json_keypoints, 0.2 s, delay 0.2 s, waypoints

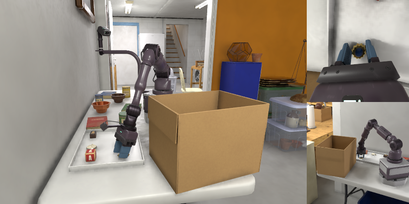R 499 117 23, 33 -12 -94, -34 -94 0, 40. Camera 1015 652 424, -79 -56 -24, -58 81 0
{"arm": {"points": [458.8, 131.5, 135.2, 508.8, 145.0, 22.8, 488.2, 88.3, 23.1]}}

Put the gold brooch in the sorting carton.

{"arm": {"points": [458.1, 130.9, 154.0, 507.9, 142.4, 42.0, 489.1, 90.8, 41.8]}}
